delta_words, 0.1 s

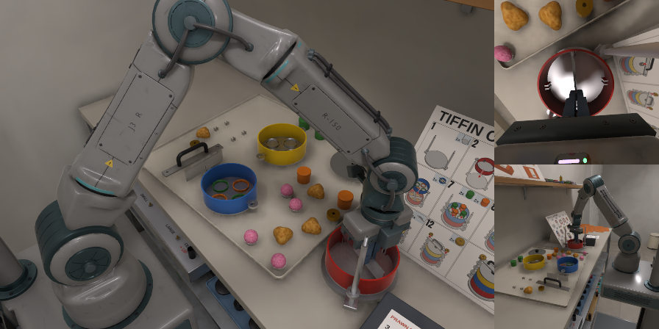R 199 601 433, -1 100 0, 93 1 38, 2. Base. Camera 668, -3 64 77, 100 5 0

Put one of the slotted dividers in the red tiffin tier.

R down 11 close 2
